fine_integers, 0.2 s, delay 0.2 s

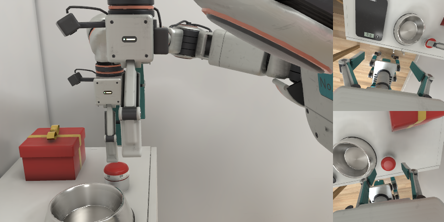R 594 -215 111, 0 0 -100, 0 -100 0, 86. L 523 36 242, 0 0 -100, 0 -100 0, 144. Camera 488 492 422, -3 -95 -30, -100 3 -1
59436,-21526,11105,31388,-11,-76,8635,52309,3581,24170,31403,36,7,14400

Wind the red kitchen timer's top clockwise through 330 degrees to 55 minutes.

59496,-21457,10349,31411,3,14,8630,52313,3581,24138,31401,38,-6,14400
